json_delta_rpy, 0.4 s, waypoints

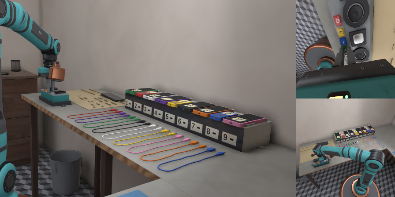R 258 507 65, 0 0 -100, 93 37 0, 11. Camera 289 -1100 360, 29 94 -20, 96 -29 5

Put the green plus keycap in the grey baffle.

{"arm": {"position": {"x": -0.2, "y": 0.1, "z": -1.2}, "rotation": {"roll": -0.1, "pitch": 0.1, "yaw": 0.0}, "grip": 0.23}}
